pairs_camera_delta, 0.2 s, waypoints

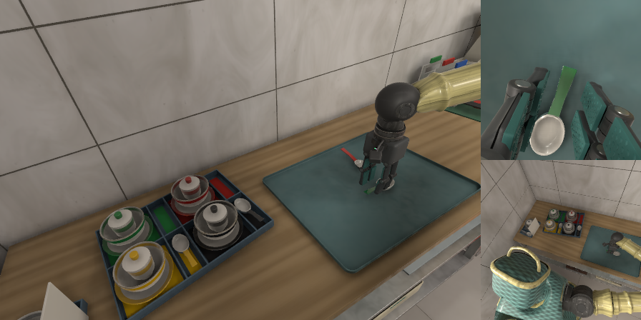R 371 57 692, 11 80 59, -52 -46 72, 34. Base. Camera 559, -11 -80 -59

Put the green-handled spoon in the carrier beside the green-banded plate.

position x=+3 y=+15 z=+12 rotation rx=+0.2 ry=-0.1 rz=-0.5 | base forward=+0 left=+0 turn_left=+0.0
